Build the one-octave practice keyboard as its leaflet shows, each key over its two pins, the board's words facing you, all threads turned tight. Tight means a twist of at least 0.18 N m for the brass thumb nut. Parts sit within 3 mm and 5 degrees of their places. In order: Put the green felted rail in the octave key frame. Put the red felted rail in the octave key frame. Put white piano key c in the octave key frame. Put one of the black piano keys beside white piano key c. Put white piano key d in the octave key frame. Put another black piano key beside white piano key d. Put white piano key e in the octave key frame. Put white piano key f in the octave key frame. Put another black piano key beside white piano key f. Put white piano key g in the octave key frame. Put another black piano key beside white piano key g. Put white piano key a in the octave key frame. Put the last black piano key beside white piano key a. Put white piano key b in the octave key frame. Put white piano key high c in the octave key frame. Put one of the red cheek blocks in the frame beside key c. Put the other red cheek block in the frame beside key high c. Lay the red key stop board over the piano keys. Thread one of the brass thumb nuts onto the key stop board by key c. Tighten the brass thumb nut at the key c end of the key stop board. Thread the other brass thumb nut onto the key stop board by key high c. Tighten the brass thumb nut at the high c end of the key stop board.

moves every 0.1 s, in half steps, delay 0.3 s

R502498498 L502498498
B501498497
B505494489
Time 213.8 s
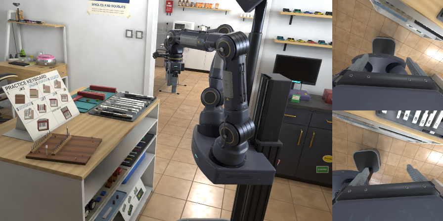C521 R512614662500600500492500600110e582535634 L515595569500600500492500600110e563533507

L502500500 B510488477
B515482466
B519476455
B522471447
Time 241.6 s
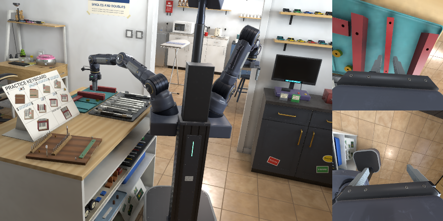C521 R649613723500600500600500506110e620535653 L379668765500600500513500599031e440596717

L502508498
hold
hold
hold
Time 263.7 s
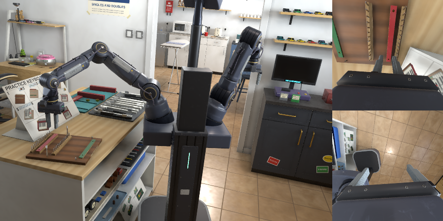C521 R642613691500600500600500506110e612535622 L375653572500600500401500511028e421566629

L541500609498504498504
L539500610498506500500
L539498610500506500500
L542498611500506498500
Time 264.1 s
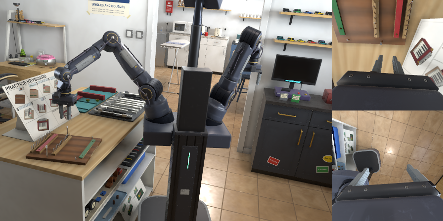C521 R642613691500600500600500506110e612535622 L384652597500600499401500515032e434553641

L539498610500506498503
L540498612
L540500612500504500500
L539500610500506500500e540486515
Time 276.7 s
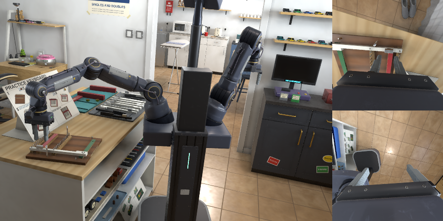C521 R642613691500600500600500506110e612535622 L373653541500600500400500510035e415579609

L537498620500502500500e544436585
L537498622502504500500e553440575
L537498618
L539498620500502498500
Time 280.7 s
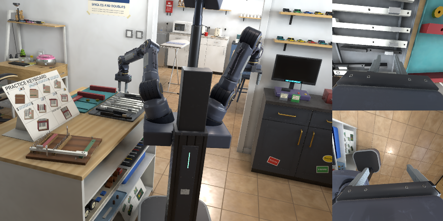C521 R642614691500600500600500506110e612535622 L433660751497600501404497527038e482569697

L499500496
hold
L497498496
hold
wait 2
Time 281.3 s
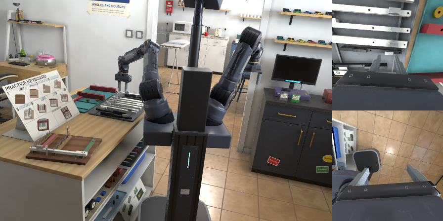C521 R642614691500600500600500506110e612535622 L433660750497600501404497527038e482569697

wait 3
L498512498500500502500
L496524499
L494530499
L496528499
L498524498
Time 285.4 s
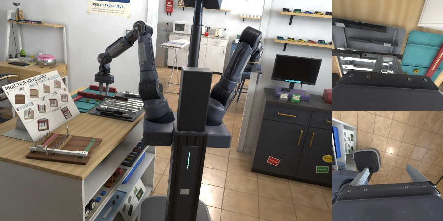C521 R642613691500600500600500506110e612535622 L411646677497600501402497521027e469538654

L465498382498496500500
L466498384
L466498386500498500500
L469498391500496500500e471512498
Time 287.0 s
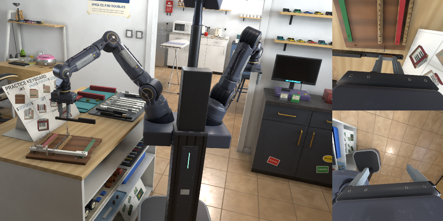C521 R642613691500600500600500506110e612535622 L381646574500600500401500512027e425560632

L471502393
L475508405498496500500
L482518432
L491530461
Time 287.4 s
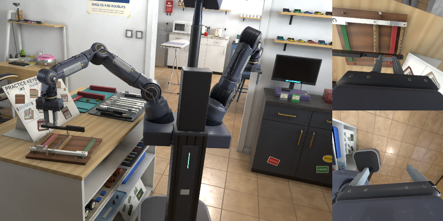C521 R642613691500600500600500506110e612535622 L374647552500600501401500511027e416575613

L496532482
L499528494
L500520500
L503514504
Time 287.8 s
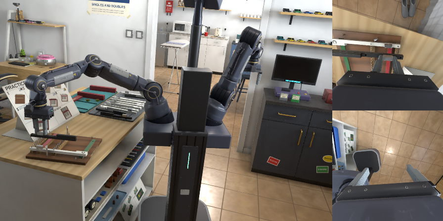C521 R642613691500600500600500506110e612535622 L371652539500600501400500509027e414584603

L502508502
hold
hold
hold
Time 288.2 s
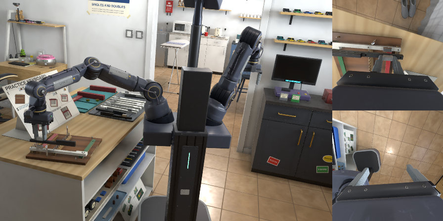C521 R642613691500600500600500506110e612535622 L371657538500600500400500509027e414585603

hold
hold
L503496504
hold
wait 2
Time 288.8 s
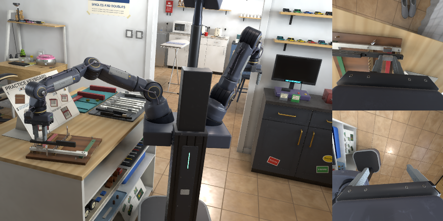C521 R642613691500600500600500506110e612535622 L371657539500600500400500509027e413585603

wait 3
L504500501
L504506501502500500500
L502508502504500499500
L502510500504500499500e497514494
L502508500
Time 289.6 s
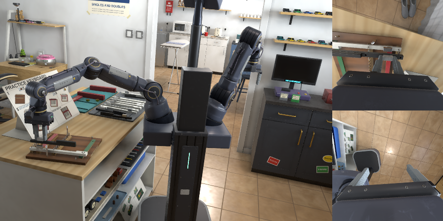C521 R642613691500600500600500506110e612535622 L371657539500600501400500509027e413585603

L500508502
L502508502
L502510500
L502510502
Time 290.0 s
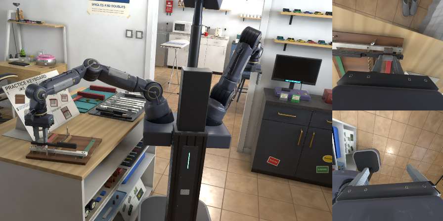C521 R642613691500600500600500506110e612535622 L371660539500600503400500509027e413588602

L502510502
L502510502
L502510502500502500500
L502510502
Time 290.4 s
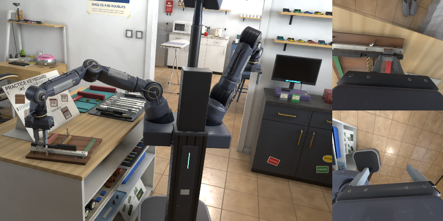C521 R642613691500600500600500506110e612535622 L371662539500600502400500509027e413588602

L500508502
L500504502
L502502502
L502502502502500500500
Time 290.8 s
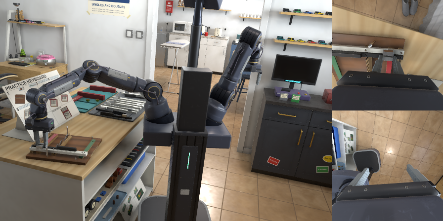C521 R642613691500600500600500506110e612535622 L371665539500600502401500510027e412590602

hold
L502498502500500500500
hold
hold
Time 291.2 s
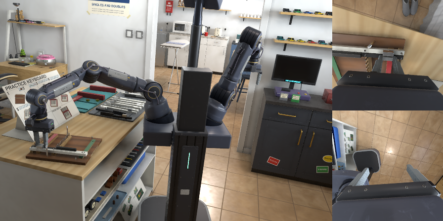C521 R642613691500600500600500506110e612535622 L371665539501600502400500510027e412590602

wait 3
L500498502502500500510
L500498502502500500508
hold
hold
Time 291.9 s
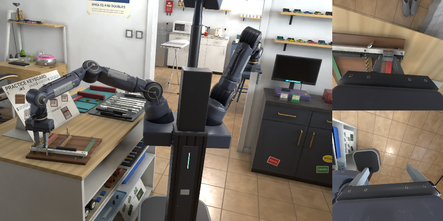C521 R642613691500600500600500506110e612535622 L371665539501600503400500510027e412590602

L502498500
hold
hold
hold
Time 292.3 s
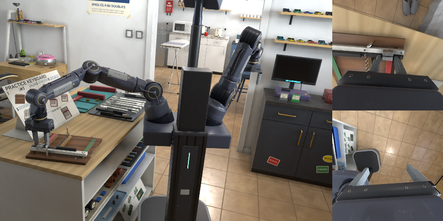C521 R642613691500600500600500506110e612535622 L371665539501600503400500510035e412590602

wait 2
L502482500
L503462504
L509444521
L516440546
L523454578500502500500
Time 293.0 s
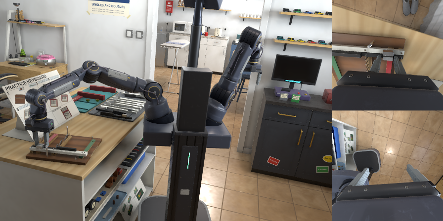C521 R642613691500600500600500506110e612535622 L371661539501600503400500510035e413588602

L530474603
L534490614500504500500
L537496618
L539498620e548436584
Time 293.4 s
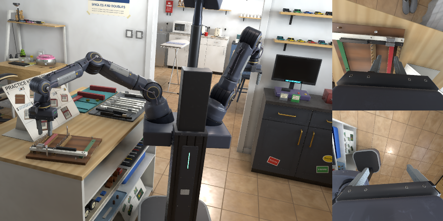C521 R642613691500600500600500506110e612535622 L375652551500600503401500511035e416574617

L539498620500502498500
L537500618500504498500
L536500616
L537498618500502500500
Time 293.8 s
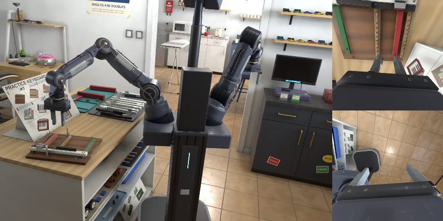C521 R642613691500600500600500506110e612535622 L383652580500600502401500513035e426559635

L536498616500502500500
L534498616500502500500
L534498616500504500500
L537500618e555472504
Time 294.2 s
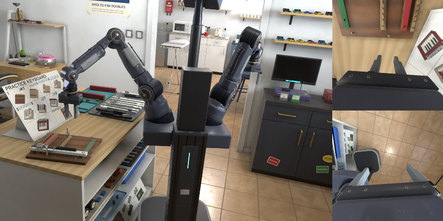C521 R642613691500600500600500506110e612535622 L390652603500600502401500514035e442547642

L537500620500502498503
L535500618500502500500
L534498616500504500500
L537498618
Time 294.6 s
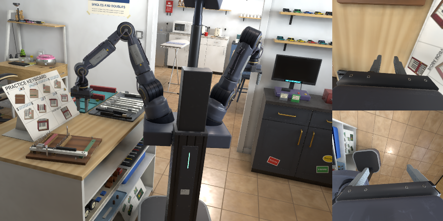C521 R642613691500600500600500506110e612535622 L397652628500600501401500516035e454540643

L537498618502502500503
L537500618502504500503
L537500618
L534498616500502500500
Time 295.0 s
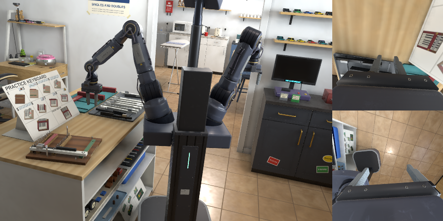C521 R642613691500600500600500506110e612535622 L404652654500600501402500518035e462539650

L534498614500502500500
L536500616500504500500
L536500616
L536498616502502500500
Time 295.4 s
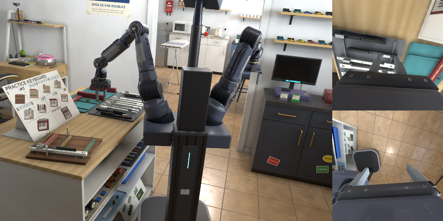C521 R642613691500600500600500506110e612535622 L413651683500600500402500520038e469542663

L534498614502502500500
L534498614502504500500
L534500612
L536500616500502500500
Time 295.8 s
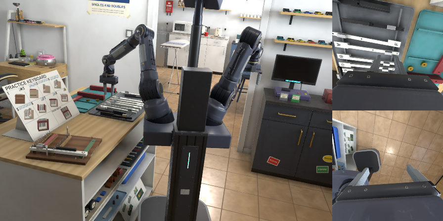C521 R642614691500600500600500506110e612535622 L419651706500600500402500522038e476548676

L534500616500502500500
L535498618500504500500
L534498614
L536498616502502500500
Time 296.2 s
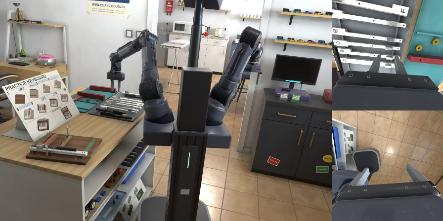C521 R642613691500600500600500506110e612535622 L427652731500600500403500524038e480558688

L534500612502502500500
L531502609502504500500
L525508595
L518518570
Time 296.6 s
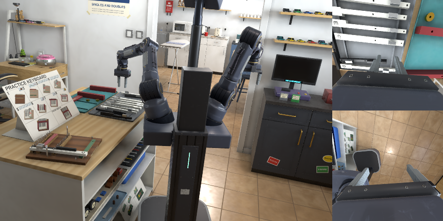C521 R642614691500600500600500506110e612535622 L434651757500600499403500526038e479573699

L512528545
L505528520
L501524506
L500520500
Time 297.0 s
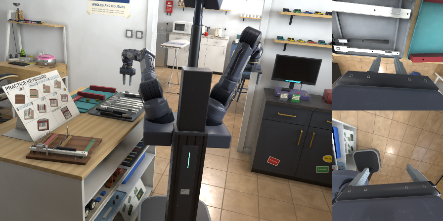C521 R642614692500600500600500506110e612535622 L439656776500600499404500527038e473590706

L500514498
hold
hold
hold
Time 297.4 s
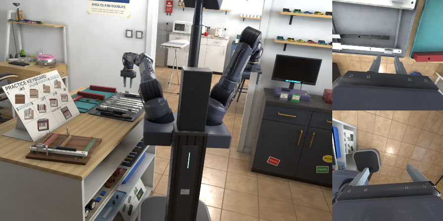C521 R642614691500600500600500506110e612535622 L440660777500600500404500527038e473593706

hold
hold
L497498494
hold
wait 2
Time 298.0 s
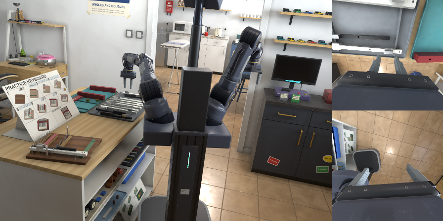C521 R642614691500600500600500506110e612535622 L439661777500600500404500527038e473593706

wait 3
L497512496
L497524494498500500500
L497528494
L497526496
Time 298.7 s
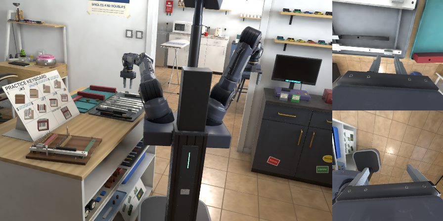C521 R642614691500600500600500506110e612535622 L439661776500600500404500527038e473593706

L499524496
L499520496
L500510498
hold
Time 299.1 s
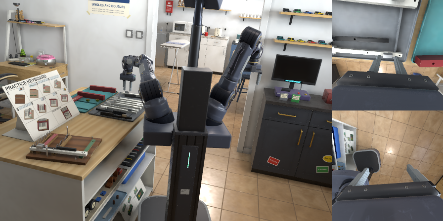C521 R642614691500600500600500506110e612535622 L439668776500600499404500527038e473595707

hold
hold
L499498496500500500462
hold
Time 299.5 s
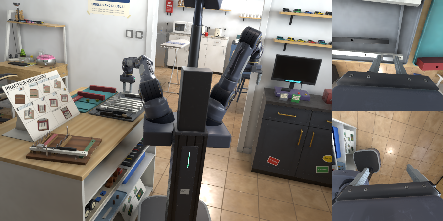C521 R642614691500600500600500506110e612535622 L439669776500600499404500527038e473596707

L500498498
hold
hold
hold
hold
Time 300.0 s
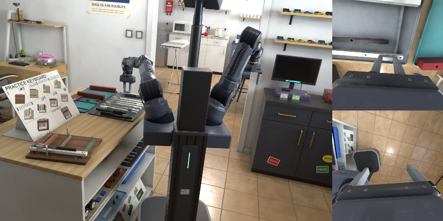C521 R642614691500600500600500506110e612535622 L439669776500600499404500527027e473596707

hold
L500482498
L500460498
L499432494
L498416484
L488420455e523428479
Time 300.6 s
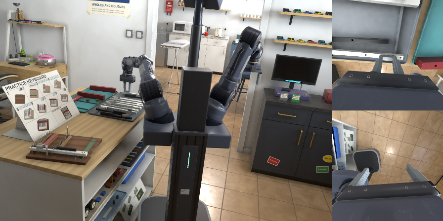C521 R642614691500600500600500506110e612535622 L439664776500600499404500527027e473594707

L477440424500498500500
L470462401
L468482385498498500500
L465496378498496500500
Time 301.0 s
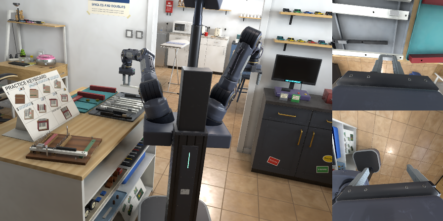C521 R642614691500600500600500506110e612535622 L435649765500600500404500526027e477579702

L465498378
L463498376
L465498380498498500500
L463500380498496500500
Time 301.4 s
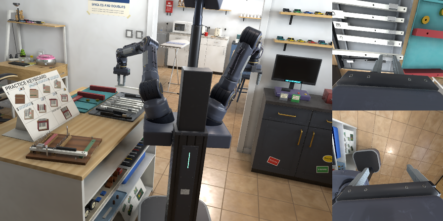C521 R642614691500600500600500506110e612535622 L429648742499600500403499525027e480560690

L463498380
L463498376500496498500e478462446
L465498378
L465498380500496500500
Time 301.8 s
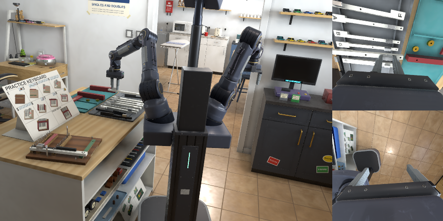C521 R642614691500600500600500506110e612535622 L420648713499600499403500523027e477549678

L463498380
L463498380498498500500
L463498380498496500500
L465498378
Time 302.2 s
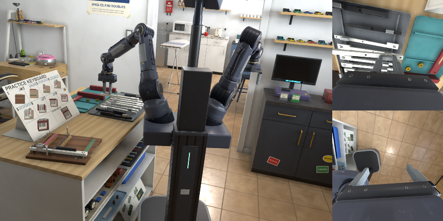C521 R642614691500600500600500506110e612535622 L414648689500600500402500521027e471542664

L465500378500496500500
L463500376
L463498380
L465498378498496500500
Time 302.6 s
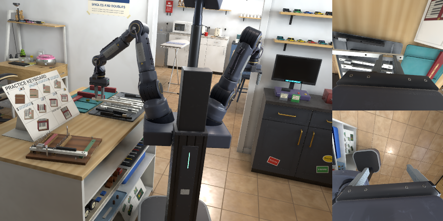C521 R642613691500600500600500506110e612535622 L406648663500600500402500519027e465538651

L465498382
L463498378500496500500
L463498378
L465500382500498500500
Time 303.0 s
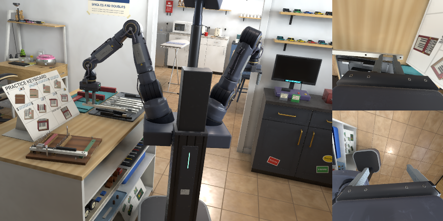C521 R642613691500600500600500506110e612535622 L399648638500600499401500517027e458538642

L465500380498496500500
L465498380
L465498376
L465500380500498500500
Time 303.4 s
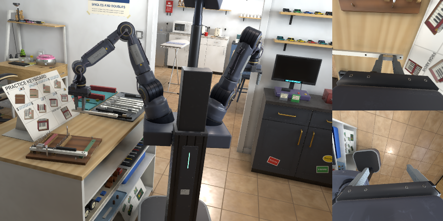C521 R642613691500600500600500506110e612535622 L391648612500600500401500515027e447544642

L465500378500496500500
L465498378
L467498377498496500500
L467498377
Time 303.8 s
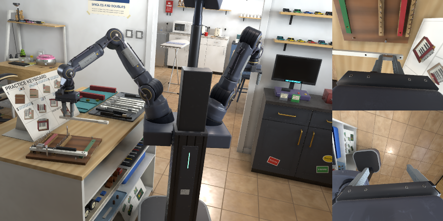C521 R642613691500600500600500506110e612535622 L383648585500600500401500513027e431555637

L467498379498496502500
L471500391
L475506405500498500500
L480516430500498500500
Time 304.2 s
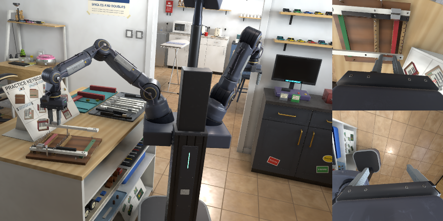C521 R642613691500600500600500506110e612535622 L375648556500600499401500510027e418569622

L487524453
L493526479
L499524494
L502518502
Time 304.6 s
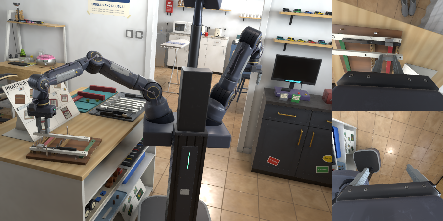C521 R642613691500600500600500506110e612535622 L371652543500600500400500510027e414581607

L502514502
hold
hold
hold
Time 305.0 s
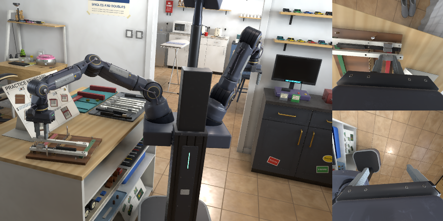C521 R642613691500600500600500506110e612535622 L371657542500600500400500509027e414583606

hold
hold
L502498502
hold
L502498502
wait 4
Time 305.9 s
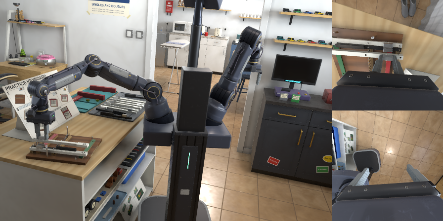C521 R642613691500600500600500506110e612535622 L371657542500600500400500509027e414583607

hold
L502500502
L502504502
L502508500e495512505
L504510499e495512505
L504510499e498506502
L502508500
L502510500
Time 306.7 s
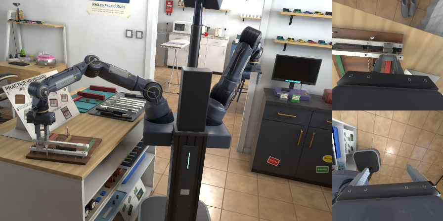C521 R642613691500600500600500506110e612535622 L372659542500600500400500509027e413584607

L502510502
L502510502
L502510502
L502510500
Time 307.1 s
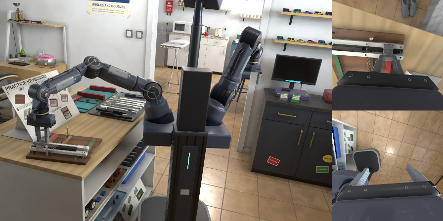C521 R642613691500600500600500506110e612535622 L372661542500600500400500509027e412585607

L500510500500502500500
L500508500
L502506500
hold
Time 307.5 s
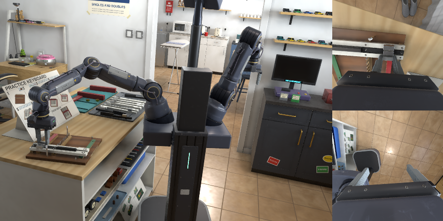C521 R642613691500600500600500506110e612535622 L372664542500600500401500510027e412586607

L502502502
hold
hold
L502498500
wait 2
